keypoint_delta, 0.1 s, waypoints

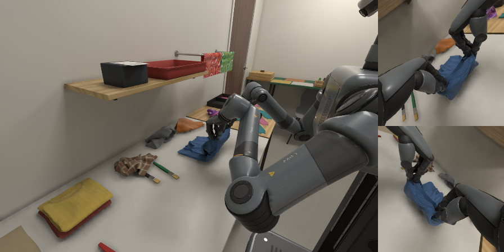R 211 386 806, -4 100 -9, -98 -2 18, 0, tips 16 38 124, 24 50 125, 6 49 125, -13 47 121. L 141 386 695, 7 99 7, 59 1 -80, 0, tips 15 -41 125, 24 -53 126, 6 -53 126, -13 -47 121. Base. Camera 1317, 1 43 90, 100 -2 0

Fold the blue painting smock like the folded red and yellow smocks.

R525512483497501504497500503t507541477i498474486m500486492r500500500 L526512484497501502497500502t509455475i498528486m500515492r499499500
